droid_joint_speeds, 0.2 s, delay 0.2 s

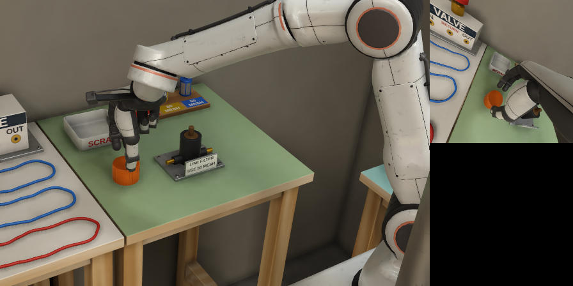R joints -34 16 106 -55 47 64, 609 273 69, -1 0 -100, 97 -23 -1, 59, tips 22 26 177, 33 106 178, 9 106 178, -14 57 93, -30 55 84. Torso joints 454. Camera -466 824 873, 68 -49 -54, -54 -84 8

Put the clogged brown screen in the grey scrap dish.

[0.24, -0.36, 0.13, 0.20, 0.06, -0.46, 0.81, 0.000, 0.031, 0.000, 0.000, -0.013, 0.000, 0.000, -0.012, 0.000, 0.000, 0.000, 0.000, 0.000, 0.000, 0.000, -0.001]
